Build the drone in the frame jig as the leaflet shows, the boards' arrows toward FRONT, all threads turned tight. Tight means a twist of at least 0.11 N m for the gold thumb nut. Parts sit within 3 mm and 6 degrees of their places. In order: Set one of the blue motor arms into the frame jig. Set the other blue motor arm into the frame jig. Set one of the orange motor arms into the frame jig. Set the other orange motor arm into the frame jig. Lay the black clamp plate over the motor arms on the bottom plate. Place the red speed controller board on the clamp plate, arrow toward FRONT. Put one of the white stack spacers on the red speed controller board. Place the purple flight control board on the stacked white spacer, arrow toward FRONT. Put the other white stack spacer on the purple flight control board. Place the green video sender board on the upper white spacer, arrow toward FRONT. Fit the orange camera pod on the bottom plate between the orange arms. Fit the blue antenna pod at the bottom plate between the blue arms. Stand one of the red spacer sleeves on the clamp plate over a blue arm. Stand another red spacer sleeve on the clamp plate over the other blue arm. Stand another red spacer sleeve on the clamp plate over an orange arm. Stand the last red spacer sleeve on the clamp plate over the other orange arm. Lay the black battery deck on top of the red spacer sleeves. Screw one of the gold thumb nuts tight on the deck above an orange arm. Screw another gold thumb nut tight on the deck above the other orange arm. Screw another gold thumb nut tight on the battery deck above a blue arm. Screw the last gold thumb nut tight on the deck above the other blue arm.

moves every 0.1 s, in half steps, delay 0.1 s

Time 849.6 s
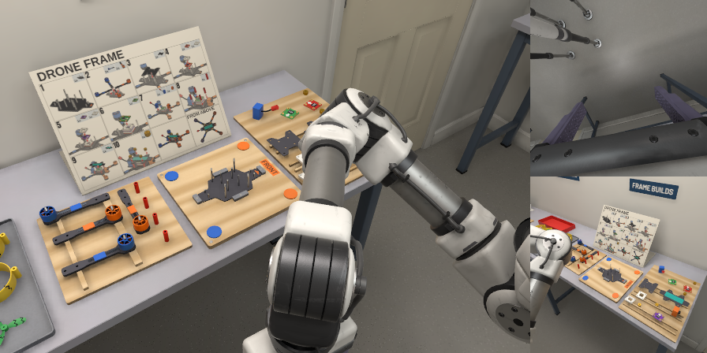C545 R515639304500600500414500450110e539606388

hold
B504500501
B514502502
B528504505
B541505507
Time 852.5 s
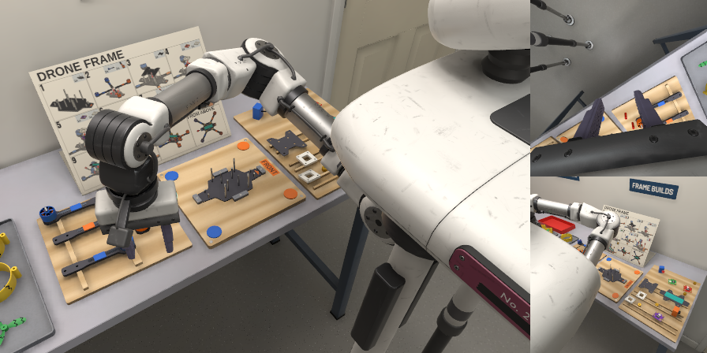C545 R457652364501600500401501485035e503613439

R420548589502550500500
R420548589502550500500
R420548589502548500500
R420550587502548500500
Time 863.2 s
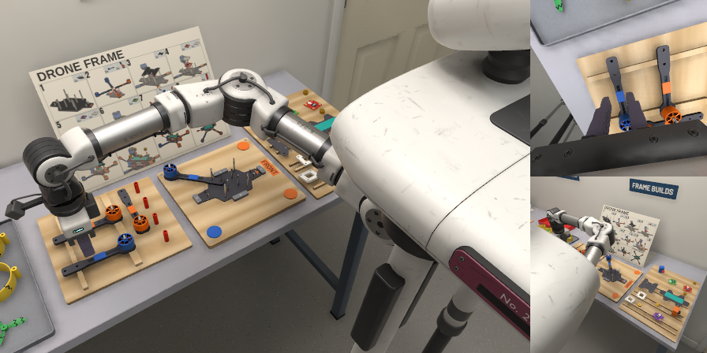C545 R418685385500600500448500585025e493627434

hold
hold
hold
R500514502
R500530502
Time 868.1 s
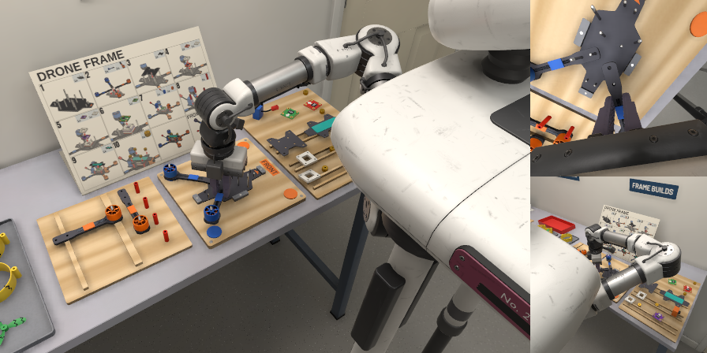C545 R482686426500600500598500481014e562618467

R500512500
R500512500
R500512500
R500512500
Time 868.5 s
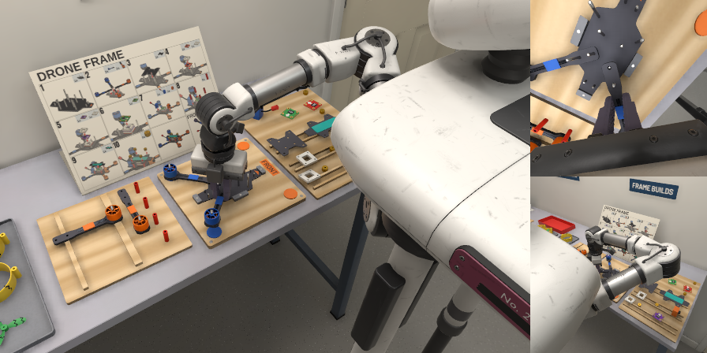C545 R482689426500600500598500481014e562619467

R500512500
R500510500
R500510500
R500512500
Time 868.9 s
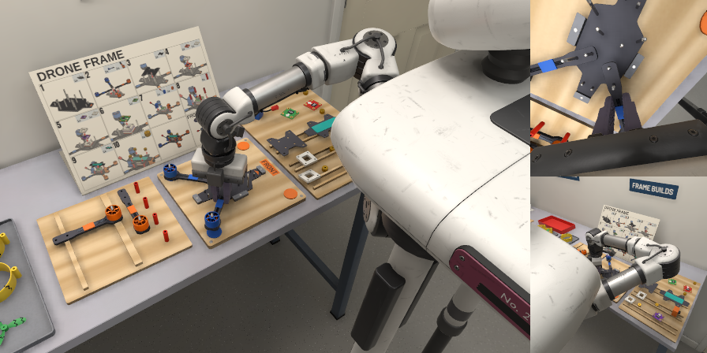C545 R482691426500600500598500481014e562620467

R500512500
R500512500
R500512500
R500512500
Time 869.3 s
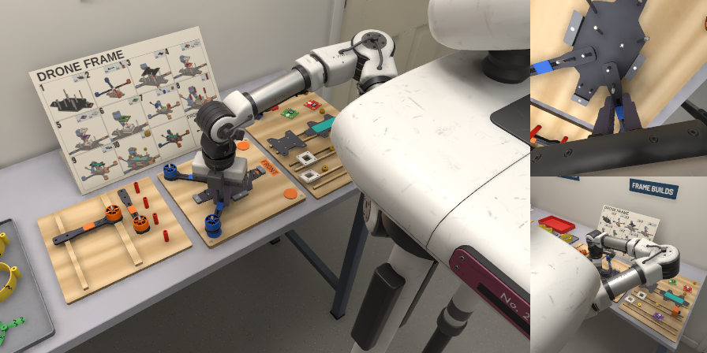C545 R482693426500600500598500481014e561621468

R500512500
R500510500
R500508500
R500504500
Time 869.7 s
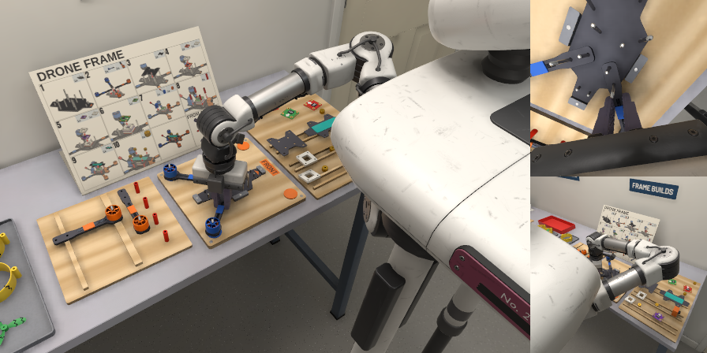C545 R482696426500600500598500481014e561622468

hold
hold
R500500500500500500510
R500500500500500500508
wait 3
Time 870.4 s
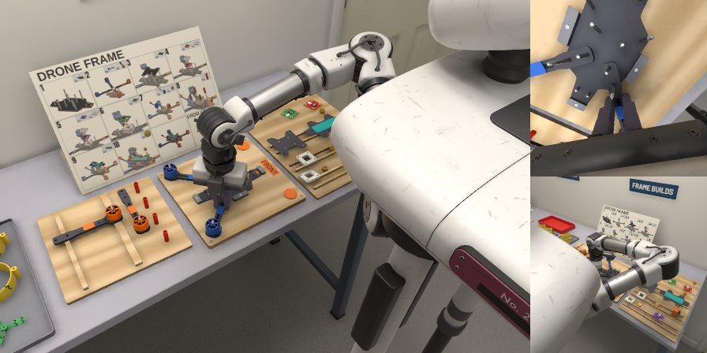C545 R482696426500600500598500481014e561622468

hold
R500488500
R500464500
R498442500
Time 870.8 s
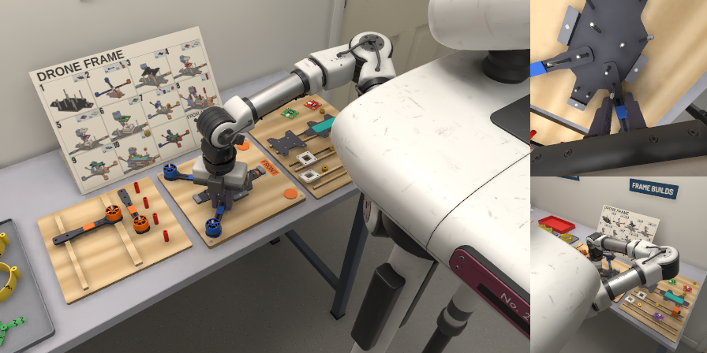C545 R482695426500600500598500481022e561621467

R494434501500498500500
R473442501500488500500
R435458500500474500500
R396474498500458500503
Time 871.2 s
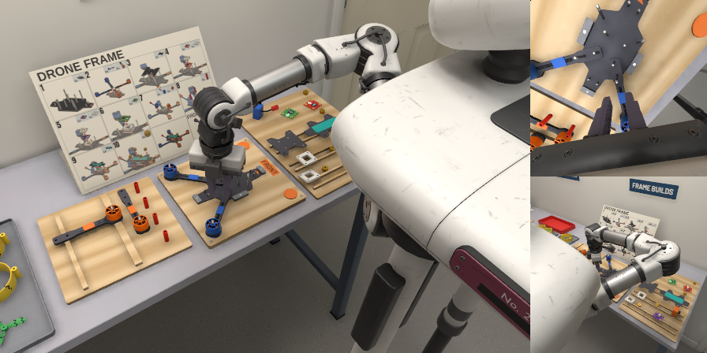C545 R479682426499600500599501486022e557616466

R372488496500448500500e381522485
R362498496500444500500
R358502497500442500500
R364502498502444500503
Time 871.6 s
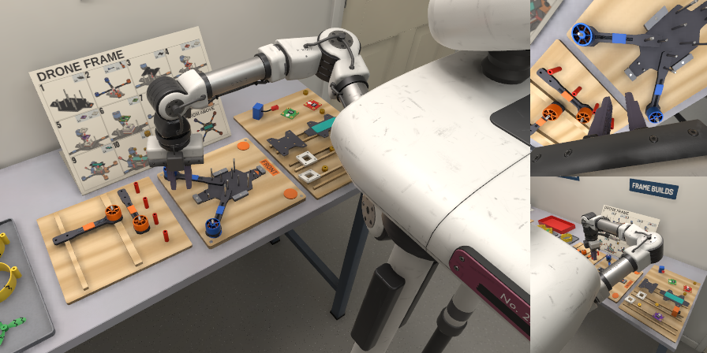C545 R457680425500600499599500517022e539620464

R380506497502450500500
R407510498500462502500
R437516500500474502500
R465516501502486502500
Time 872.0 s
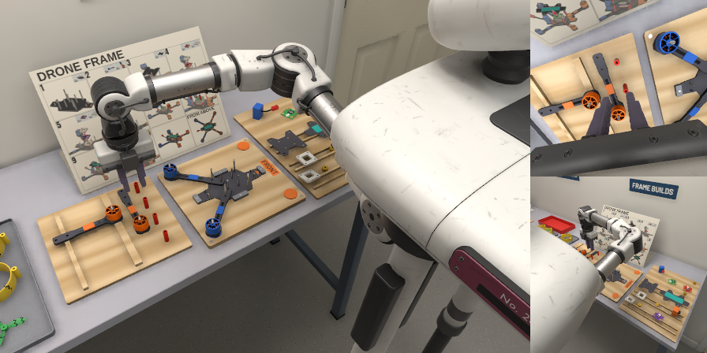C545 R432681425501600499587500549025e518624455

R485510501
hold
R500500500500500500500
hold
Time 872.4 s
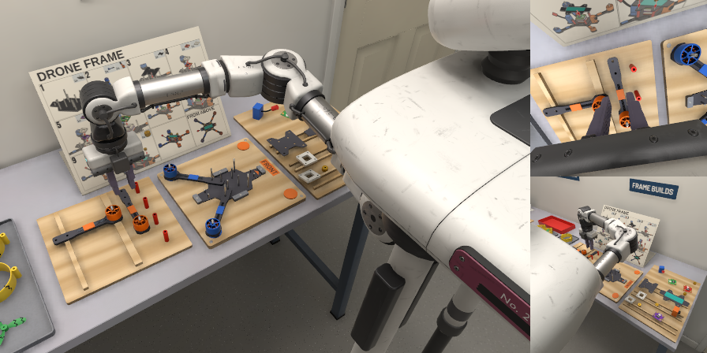C545 R428683425500600500584500555025e514626453

hold
R500522500
R500544500
R500560500
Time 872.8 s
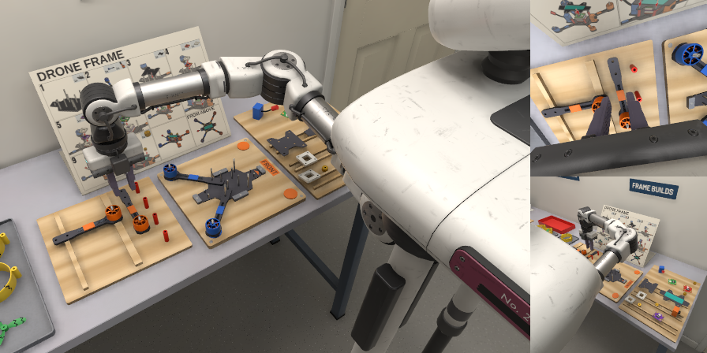C545 R428685425500600500584500555025e514626453

R500558502
R500548502
R500536500500500502475
R500518500
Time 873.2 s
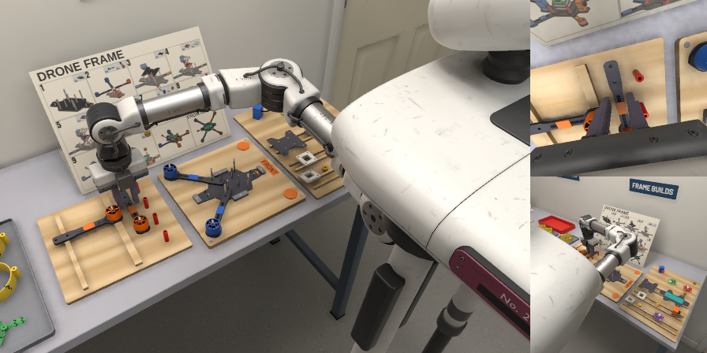C545 R428696425500600500584500555025e513632454

R502508500
hold
hold
hold
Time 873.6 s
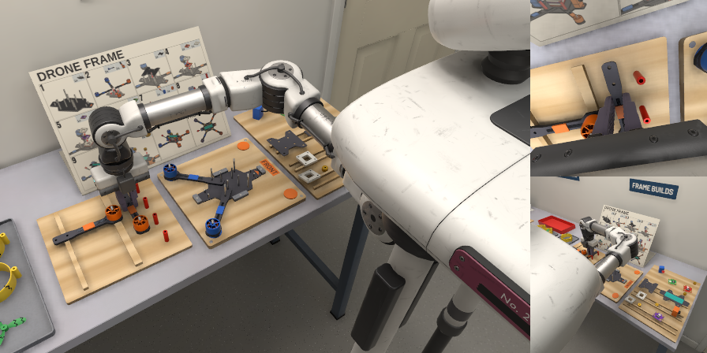C545 R428698425499600500584501555014e514633454

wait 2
R500474500
R500450500
R502430500
R510430502500496500500
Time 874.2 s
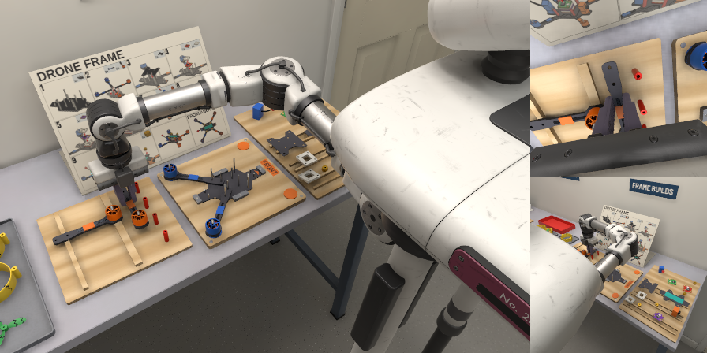C545 R428690425499600500584501555014e514629454

R539444509500488500500
R572460516500478500500
R606478522498468500500e595492549
R625490526498462498500e612504552
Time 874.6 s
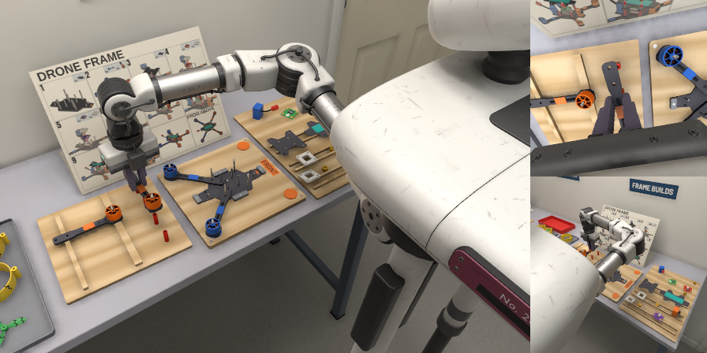C545 R438681427499600500577501563014e521624457

R633498528498460498500
R635500528500460498500
R636500526500460498500
R636500526500458498500
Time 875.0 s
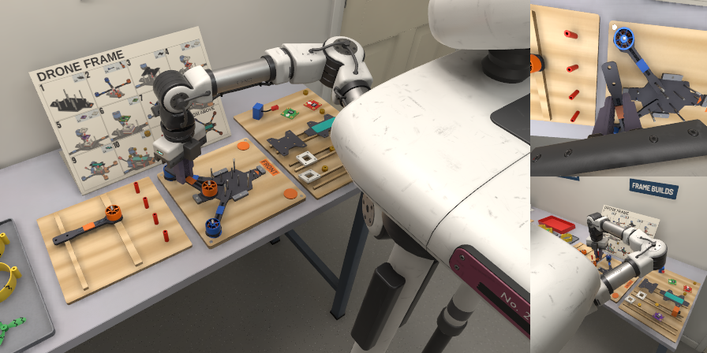C545 R465680433499600500557501582014e546624466

R633502528498458498500
R629502527498460498500
R616502522498466498500e624524491
R598504519500472498500e607524486
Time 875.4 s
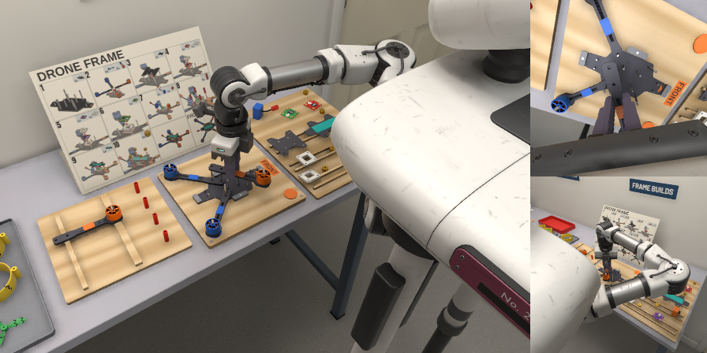C545 R494681438499600500529500596014e580628468

R567510513500480498500
R539514508500486498500
R518512503
hold
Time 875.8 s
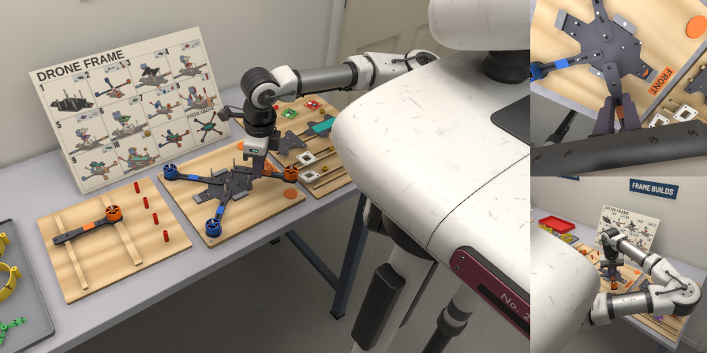C545 R504683440500600500519500598014e590631465

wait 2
R500500502
R499502504500498500500
R499504504
R500508502
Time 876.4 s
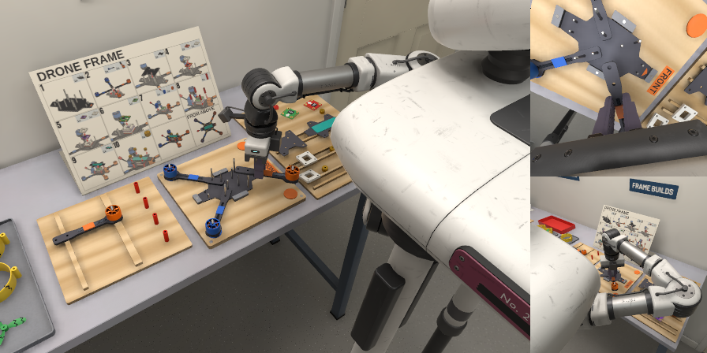C545 R504683441500600500518500598014e590631465

R500512500
R500512498
R500512498
R500512500
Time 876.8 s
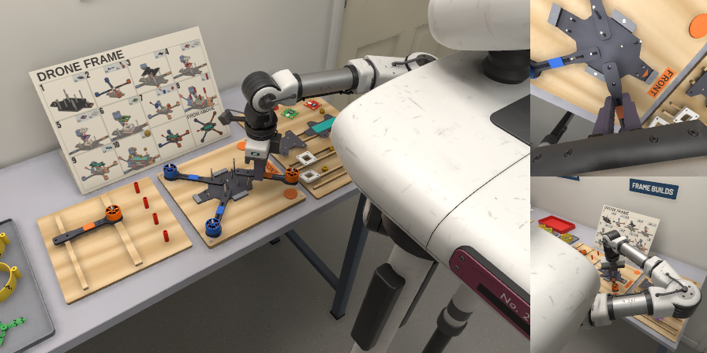C545 R504685441500600500518500598014e590632466

R500512500
R500512500
R500512500
R500512500
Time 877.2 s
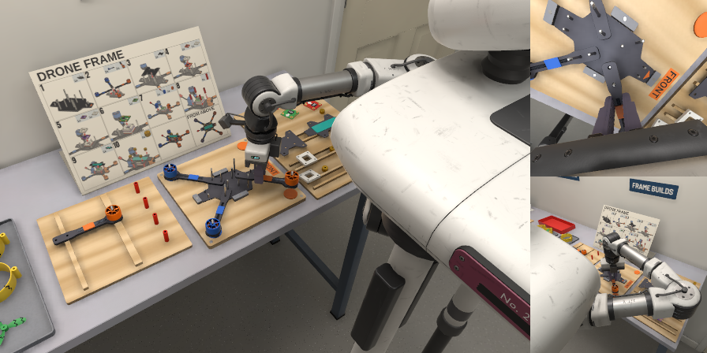C545 R504688441500600500518500598014e590633466

R500512500
R500512500
R500510500
R500510500
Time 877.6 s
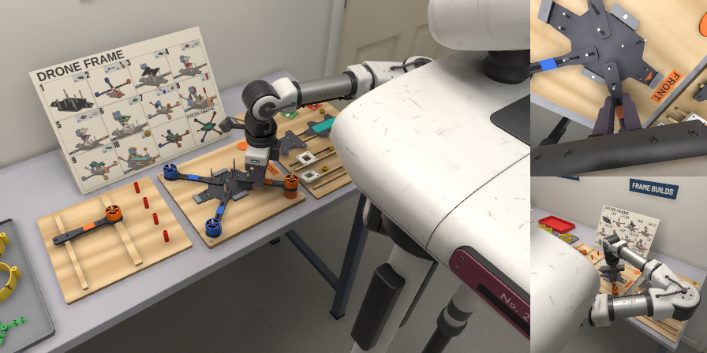C545 R504691441500600500518500598014e590635466

R500512500
R500512500
R500512500
R500512500
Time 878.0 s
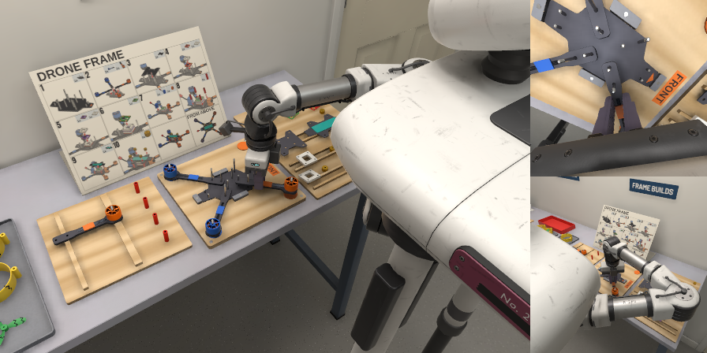C545 R504693441500600500518500598014e590636466

R500512500
R500512500
R500510500
R500508500
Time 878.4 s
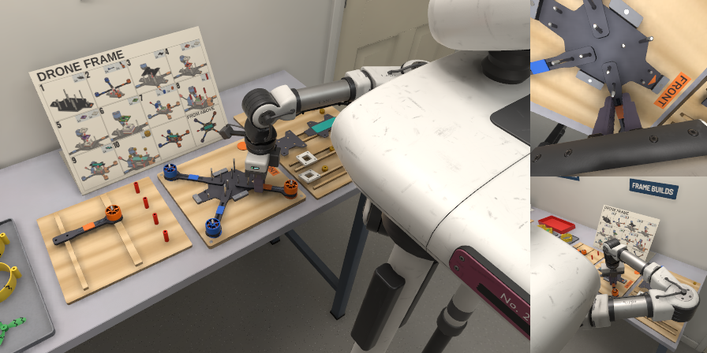C545 R504696441500600500518500598014e590637466

R500506500
hold
hold
R500500500
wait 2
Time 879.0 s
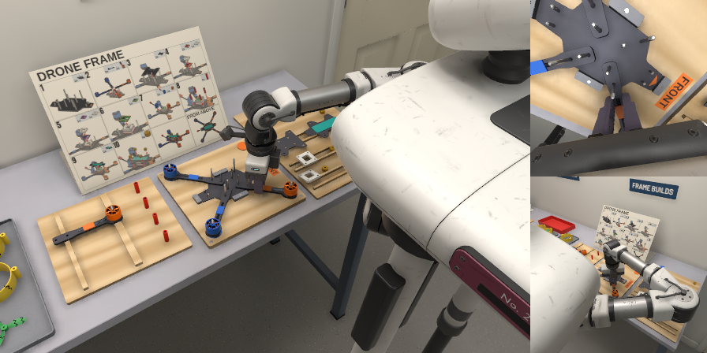C545 R504696441500600500518500598014e591637466

hold
R500500500500500500510
R500500500500500500508
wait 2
R500496500
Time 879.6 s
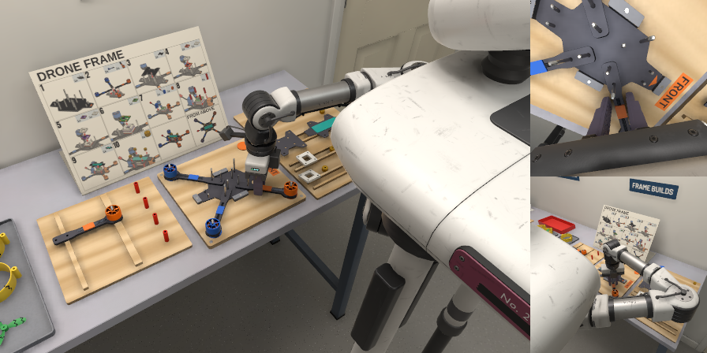C545 R504696441500600500518500598024e591637466

R500476500
R500454500
R496440499
R487438495500498500500
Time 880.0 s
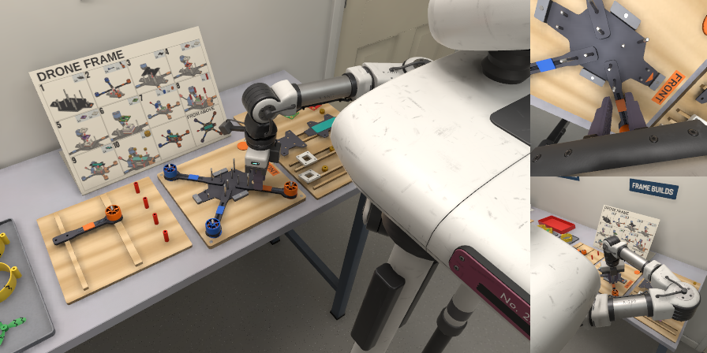C545 R504690441500600500518500598022e591635466

R458450484500490500500
R426466472500482500503
R395484462500476500500
R380494455500474500500
